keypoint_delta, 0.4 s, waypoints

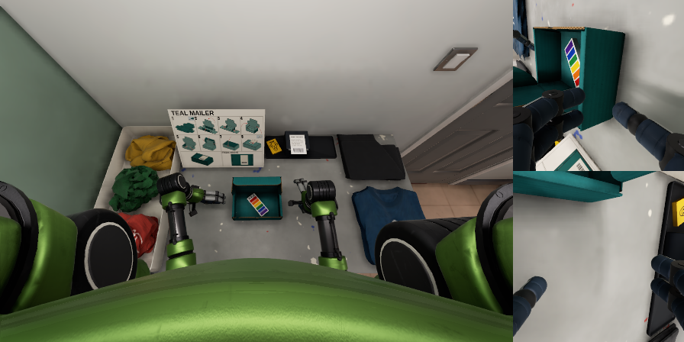R 192 820 273, -12 82 56, -13 -57 81, 98, tips 0 -58 146, 12 56 147, -12 57 146. L -161 820 242, 78 62 1, -62 79 0, 26, tips 0 22 146, 12 -21 147, -12 -21 146. Base. Head 0 65. Camera 903, 0 90 43, 100 0 0

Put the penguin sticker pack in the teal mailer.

R484486580446494500611522483t500500500i500500500m500500500 L500500500498504501503497501t500501500i500500500m500500500 B500500500 E500499
